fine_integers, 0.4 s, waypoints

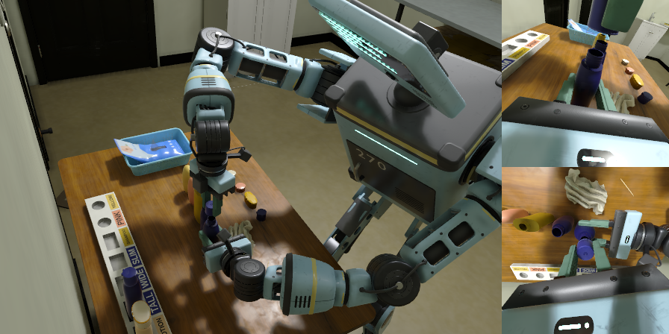R 512 -226 871, -1 0 -100, 0 100 0, 29. L 510 -230 771, -24 -94 -24, -97 24 0, 36. Base. Camera 989 350 1598, -56 -54 -62, -73 68 7
51197,-22637,87060,62,-31321,-70,2881,50980,-23000,77095,11806,-15085,9189,3583,0,0,0

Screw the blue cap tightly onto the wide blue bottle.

51071,-22756,86736,94,-31367,-31,0,50973,-22999,77096,11802,-15087,9185,35,-2,2,0
